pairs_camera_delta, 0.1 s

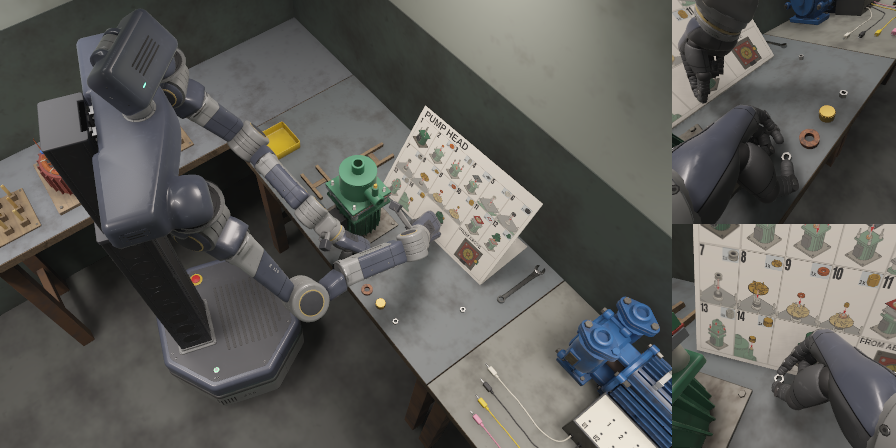R 220 1 1647, -26 8 96, 83 -50 27, 2, tips 15 35 124, 16 59 126, 6 45 64, -10 42 57, -22 41 51. L 65 139 1605, 7 84 54, -99 10 -2, 13, tips 17 -27 107, 18 -67 108, 6 -43 75, -10 -40 66, -22 -39 60. Base. Camera 1466, -3 -52 -86

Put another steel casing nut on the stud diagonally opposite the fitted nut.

R: position x=+0 y=+0 z=+0 grip=-2 thumb thumb_x=+0 thumb_y=+7 thumb_z=-2 index index_x=+1 index_y=-8 index_z=-3 middle middle_x=+0 middle_y=+0 middle_z=+0 ring ring_x=+0 ring_y=+0 ring_z=+0 little little_x=+0 little_y=+0 little_z=+0 | L: position x=+0 y=+6 z=+8 rotation rx=+0.0 ry=-0.7 rz=-1.0 grip=-2 thumb thumb_x=+0 thumb_y=-2 thumb_z=+0 index index_x=+0 index_y=+2 index_z=+0 middle middle_x=+0 middle_y=-1 middle_z=+0 ring ring_x=+0 ring_y=-1 ring_z=+0 little little_x=+1 little_y=+0 little_z=+0 | base forward=+0 left=+0 turn_left=+0.0
